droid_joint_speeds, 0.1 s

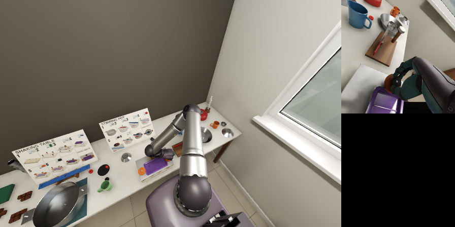R joints 33 84 46 115 77 -85 4, 373 -45 114, 1 -1 -100, -15 -99 1, 21, tips 16 28 124, 24 64 125, 7 65 125, -10 40 60, -21 39 54. Torso joints 901. Base. Camera 15 116 989, 63 -32 -71, -46 -89 0

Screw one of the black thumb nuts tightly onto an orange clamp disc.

[0.31, 0.21, 0.32, -0.63, 1.02, -0.09, 0.94, 0.93, 0.000, 0.000, 0.000, 0.000, 0.000, 0.000, 0.000, 0.000, 0.000, 0.000, 0.000, 0.000, 0.000, 0.000, 0.000, -0.002, 0.000, 0.000, 0.00]
